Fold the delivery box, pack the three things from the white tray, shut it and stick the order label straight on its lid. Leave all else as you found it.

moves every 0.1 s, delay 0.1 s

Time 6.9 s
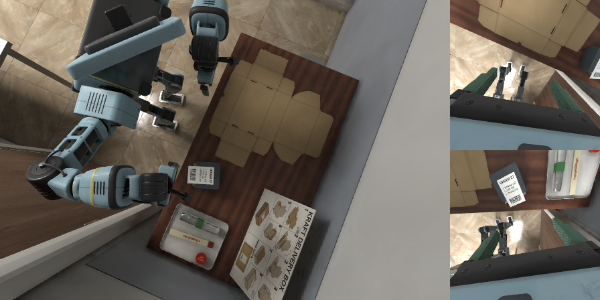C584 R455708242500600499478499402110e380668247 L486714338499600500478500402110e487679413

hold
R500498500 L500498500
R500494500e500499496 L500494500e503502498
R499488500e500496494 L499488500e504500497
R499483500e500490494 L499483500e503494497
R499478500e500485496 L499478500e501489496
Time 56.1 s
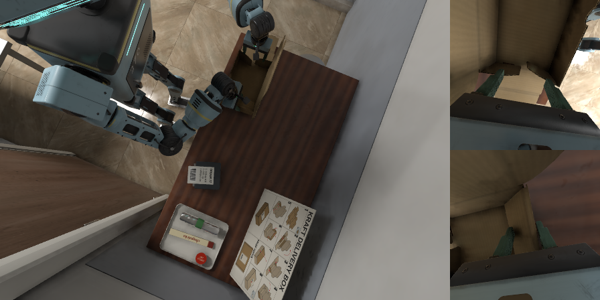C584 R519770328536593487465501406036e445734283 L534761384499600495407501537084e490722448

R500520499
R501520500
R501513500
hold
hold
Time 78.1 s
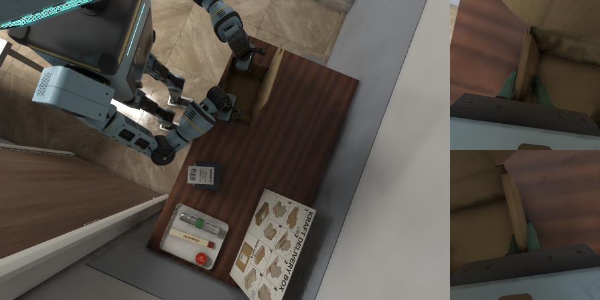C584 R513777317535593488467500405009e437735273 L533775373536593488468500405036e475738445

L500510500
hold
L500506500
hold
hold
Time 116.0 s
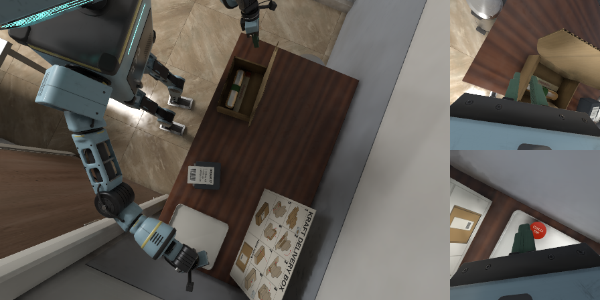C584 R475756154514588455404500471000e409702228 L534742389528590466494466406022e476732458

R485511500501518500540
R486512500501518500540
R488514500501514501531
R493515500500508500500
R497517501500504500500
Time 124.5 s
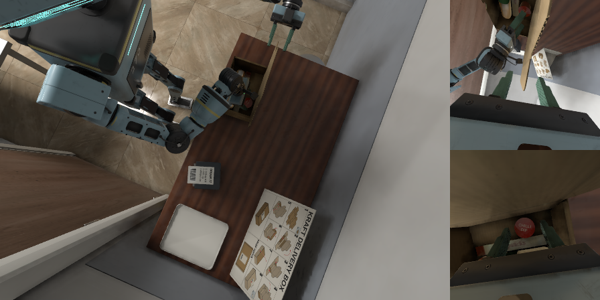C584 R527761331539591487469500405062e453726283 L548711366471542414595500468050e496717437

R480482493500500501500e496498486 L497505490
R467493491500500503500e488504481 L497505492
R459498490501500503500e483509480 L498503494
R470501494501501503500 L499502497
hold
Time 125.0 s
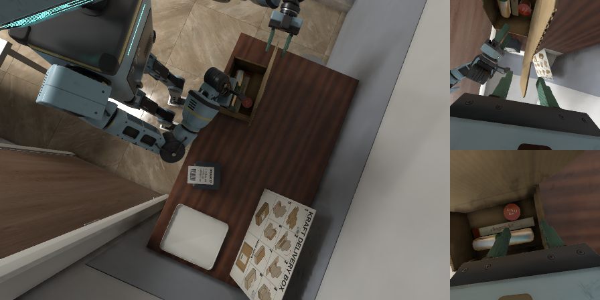C584 R511756327536593488468500405062e447728275 L546713362471542414595500468050e496719435

L501499500
hold
R500500500
hold
R499500499
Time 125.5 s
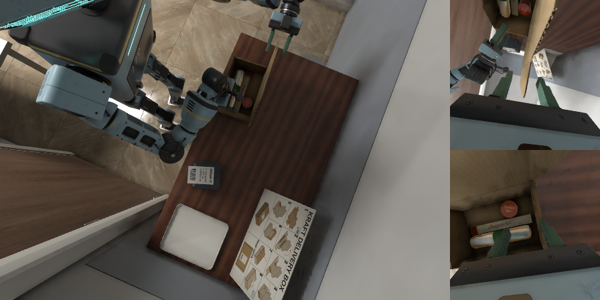C584 R511756327535593488468500405062e448728275 L547713362471542414595500468050e496719435

L499500499
hold
L500500500
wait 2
L500500500500500500460
L500500500500500500460
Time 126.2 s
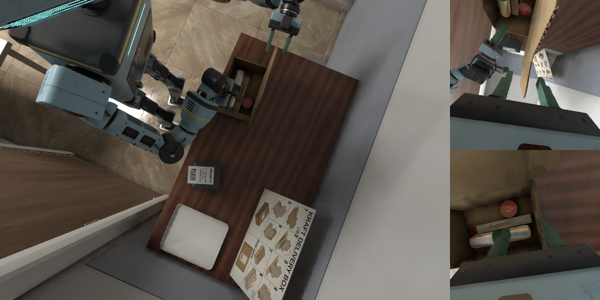C584 R511756327535593488468500405062e447728275 L546713362471542414595500468048e496719435

L500500500500500500460
hold
hold
hold
R498501501 L499500500499500496500
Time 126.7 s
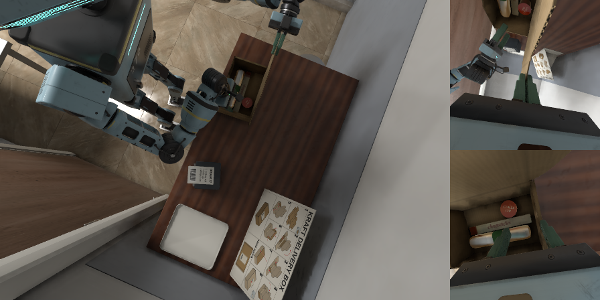C584 R511756327535593488468500405062e447728275 L546713362471542414595500468002e496719435

R493504502 L496500501496500488500
R492507502 L494501502494500482500
R496509501 L494502502493500479500
R499508500 L494503502492500476500
R499508500 L494504502492500473500
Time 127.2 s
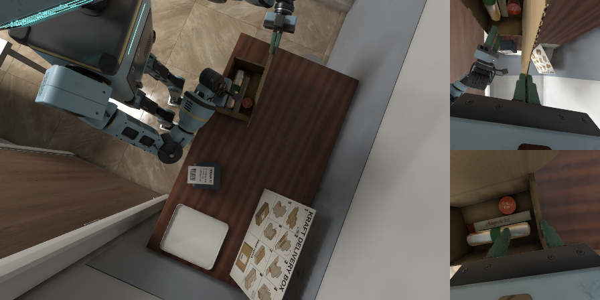C584 R508758328536592488468500405062e446729275 L544713363482540410591472469002e489726440

L494506501491500471500
R499508500 L495507501490500469500
L494509501489500468500
L495510501489500469500
L495511500489500469500
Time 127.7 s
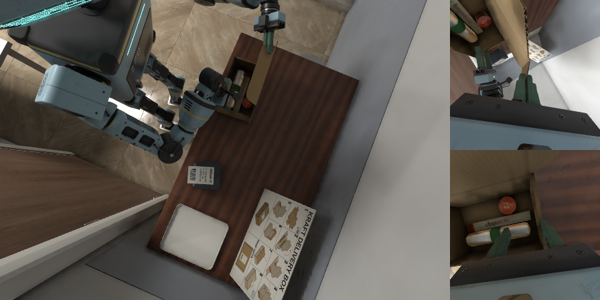C584 R508758328536592487468499405062e446729275 L540716364502527404561423480002e475739443

L496512500490501469500
L498512499490501469500
L499513499491501469500
L500513498491501469500
L501514498491501469500
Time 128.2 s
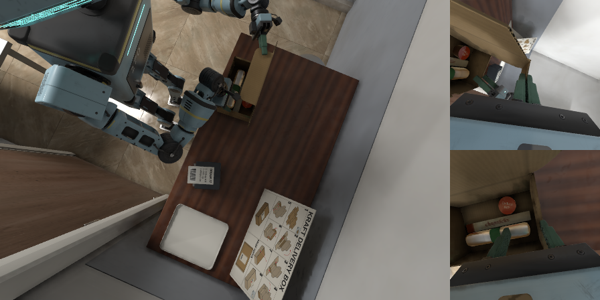C584 R508758328536592487468499405062e446729275 L538720365512502401506400499002e462747439

L502513498492501473500
L502511497495500480500
L501509498497500488500
hold
L501503498503500505500
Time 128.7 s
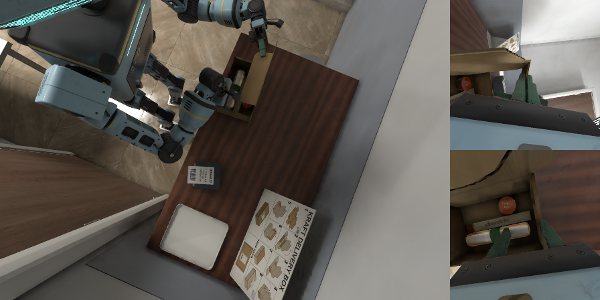C584 R508758328536592487468499405062e446729275 L539724365509484402467406512002e460749433

L500500498507500514500
L500497498509500523500e503497512
L500495498510500529500
L500494498511500531500
L501494498511500531500
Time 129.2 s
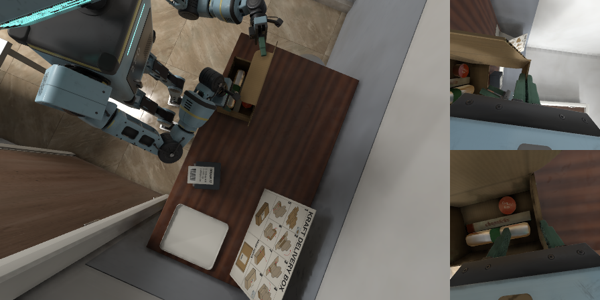C584 R508758328536592487468499405062e446729275 L538721365512500401502400500002e463747440

L502494498510500530500
L503494498510500530500
L503495498508500524500
L502498498505501513500
hold
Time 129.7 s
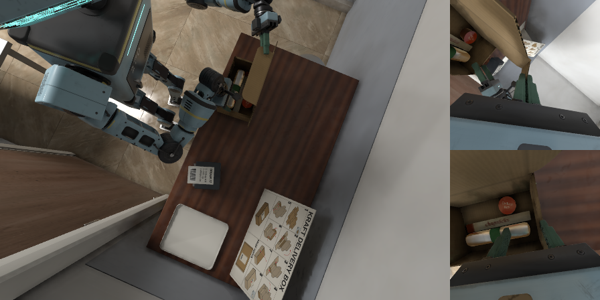C584 R508758328536592487468499405062e446729275 L539717365506521402548414485002e473740444

hold
R499496498501500501484 L500502499500500500540
R498485495 L500502499500500500540
R499477492502499499500 L500501501501501500540
R497478489502495499500 L499497506500501500530
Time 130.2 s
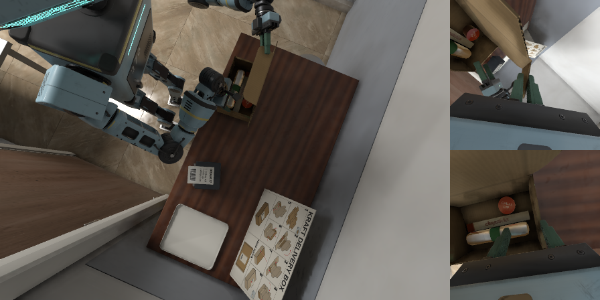C584 R508754327536593488469499405062e447728273 L539717364506522403549414484023e473740444

R497482482502487498500 L498496517
R497484476502478496500 L497495526
R498486472503472495500 L499496526
R499488471503468495500e471481452 L502498521501501498500
R500489471503467494500 L505501516501506491500
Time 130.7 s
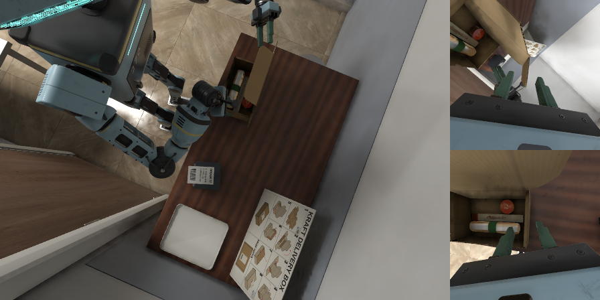C584 R506745315542590506504505400046e436721253 L539715375505522402548414484046e472739451

R501487473503468493500 L508502513502511484500
R502488478502472494500 L508503511503515478500
R503488483501476494500 L508503510504517474500
R504488487501478494500 L507504508504518472500
R504488488501480493500 L507504506504519472500
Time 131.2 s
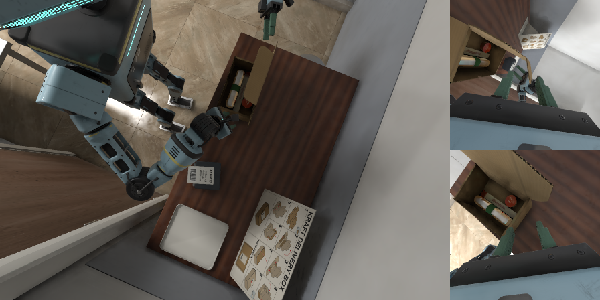C584 R507738303542585532555504417046e425712239 L543715381491527404508404472046e481731451

R504488489500481493500 L506504505504519472500
R504489490500482493500 L506503505503519471500
R505489491500483493500 L506503505503518471500
R505489491500483493500 L505503505504518471500
R505490491500484493500 L505503504504519471500
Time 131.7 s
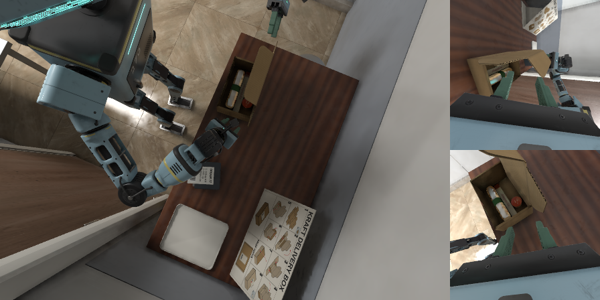C584 R510731297539579547580496441046e423708236 L546717384477541412448418475046e490722449

R505491492501485493500 L505504504504519472500e512482505
R506491493501486494500 L505504504504518472500e509483506
R506492494501488495500 L506504505504518471500e507487503
R507492494501490496500 L506504503504519471500
R508496495501493499500 L506506503504519472500
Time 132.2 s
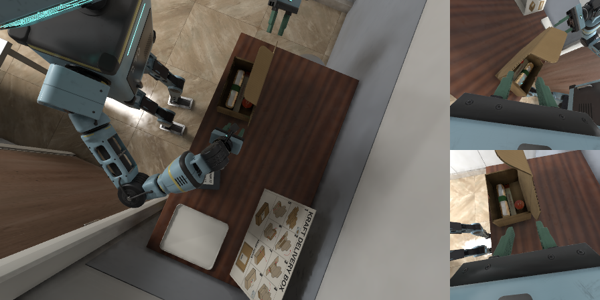C584 R513726293534575558592487463046e425707236 L549719386476561424408460497046e494714450

R511495497501496501500 L506504503503518472500
R513496499502498504500 L507506504503518472500
R517497502501500508500 L507508503503516474500
R519497505500501510500 L507509501503514479500
R515500508499500507500 L506511499502508488500
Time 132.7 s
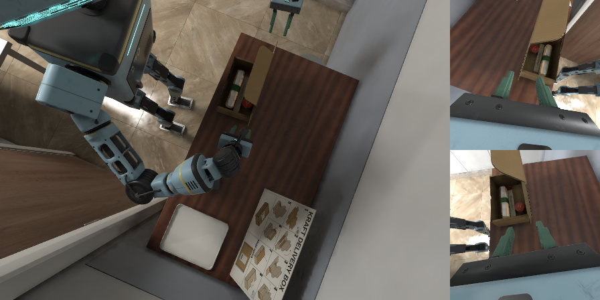C584 R520723293525575561595495468046e437705242 L552722387488574434404508527046e495713452

R508504510499500503500 L503512497501503496500
R505510512 L500515492501501501500
R504516514 L498516487502500504500
R505523515 L497518483503499508500
R506524515 L496518482503499510500
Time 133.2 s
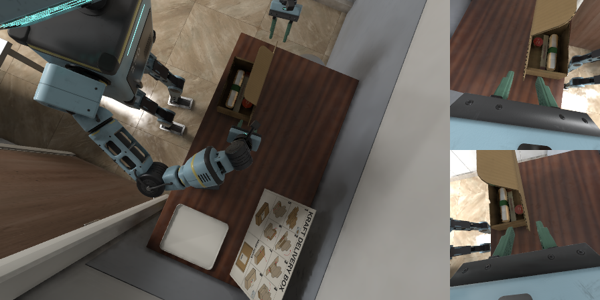C584 R524728299521577560595499468046e441707247 L553730383486577437406510532046e495714448

R503516509 L497512488502500507500
hold
hold
hold
hold
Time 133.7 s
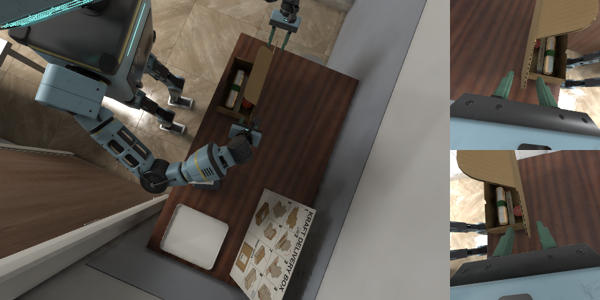C584 R525734302521577560595499468046e441709248 L552734379480577439405501533046e496714444

hold
R501501500 L501500500
L502501500
L501501500
hold
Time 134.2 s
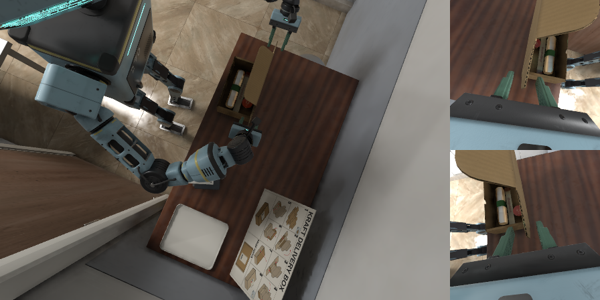C584 R525734302521577560595499468046e442709248 L552734379480577439405501532046e497714444

hold
R500500500500500500460 L500500500500500500460
R500500500500500500460 L500500500500500500460
R500500500500500500460 L500500500500500500460
R500500500500500500471 L500500500500500500471
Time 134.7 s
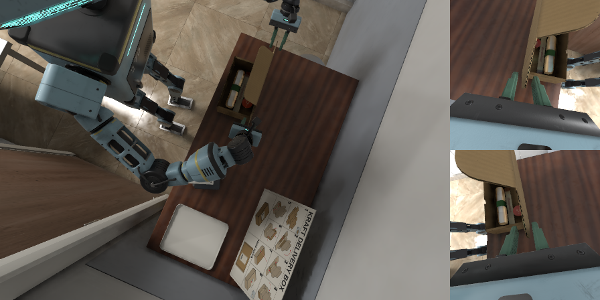C584 R526734302521577560595499468015e442709248 L552734379480577439405501532015e496714444

hold
hold
R499500501500502500500 L499500500500498500500
R495500502500512499500 L495500501499488499500
R491500504500522499500 L490500501499477498500
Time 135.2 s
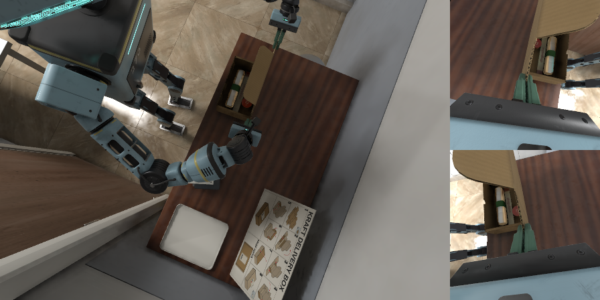C584 R525734302526577558592498461002e439710247 L552734380485577438403501526002e494716447

R489501506500527498500 L485501501498472498500
R489501508500528497500 L484501500498472497500
R489502509500529497500 L485502498497471497500
R488503511501531497500 L484502497497470497500
R489504513501531496500 L483503496496469496500
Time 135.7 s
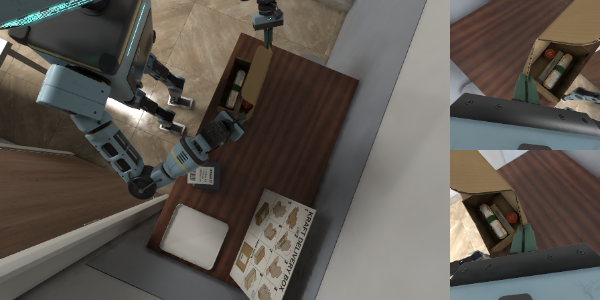C584 R519734307558573535558493419002e428716243 L544735380524574437405506470002e478729459

R490505514501531495500 L483504494495469495500e469527498
R491505515502531494500 L484504492494469495500e468529488
R492506515503531493500 L484505491493470495500e468530479
R494506515504530493500 L485505491493471495500e467529472
R494507516504529492500 L486506490492471495500
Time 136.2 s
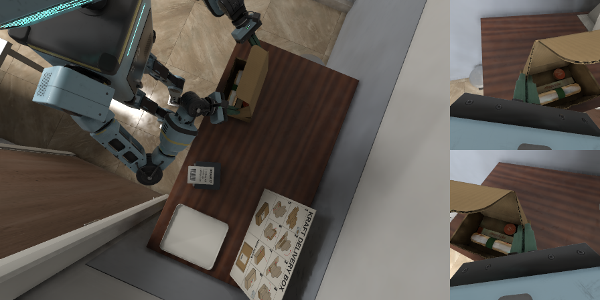C584 R514736314578562497501493400002e429732259 L535737377564563456439507421002e460745452

R496507515505528492500 L488505490491473494500
R496508514505526491500e506520542 L489506490490475494500
R496508511504520491500 L490506492491480493500
R495509509502515490500 L491508494492486492500
R493512507499509488500 L490511498493492488500
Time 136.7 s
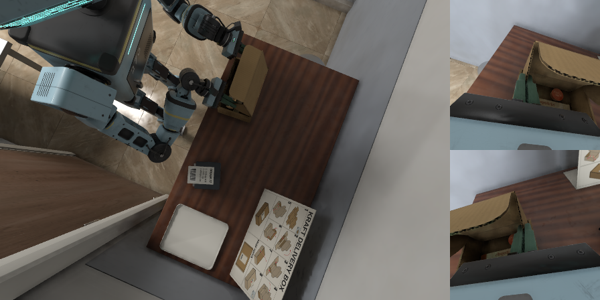C584 R512739321581547466459504409002e431742278 L529740373585549478477496403002e441754435

R490514506497504485500 L489513501493497485500
R489516504495501484500 L489514502494499483500
R490517503495500484500e484505494 L490515501495500483500
R492517503495500485500e488503495 L492515501495500484500
R493515503495500486500 L493514501496501485500
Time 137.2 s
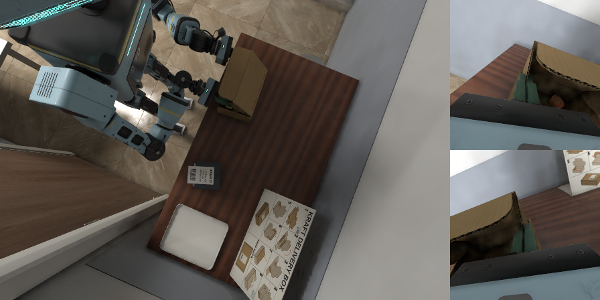C584 R507747323590518460458509410002e422746277 L524747375596518478479491403002e420755441

R494515502495499487500 L494513501497501487500e471498493
R495514502495498488500 L495513500497502488500e474498487
R497510501496499493500 L496509499499502493500e483498489
hold
R500502501499499500500
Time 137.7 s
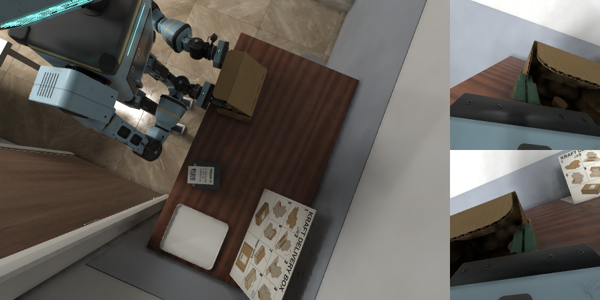C584 R505752323592501460460510409002e419747277 L522752376597500476476491403002e408754436

L500501498
R500502501500499500540
R500502501500500500540
R500501501500500500540
R501500500500500500535
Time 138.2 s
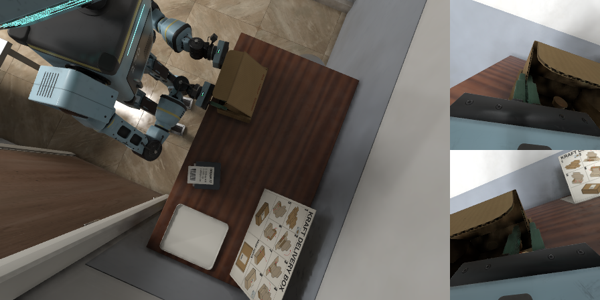C584 R505752324592500460461510409035e419747277 L522752375597500476476491403002e408754436

hold
hold
R499500500
R493500502499499501500
R486499504
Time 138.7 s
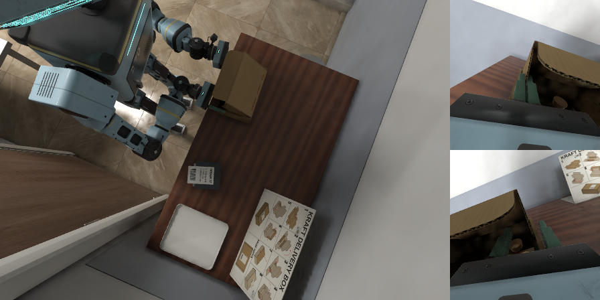C584 R504752324592501461461509408056e419747277 L522752375597500475476491403002e408754436

R483498503498498502500
R482498498497497504500 L500501500500500500500
R483496478495495510500e488489466
R486495457493492518500e485476445
R498492454493489523500e491466442
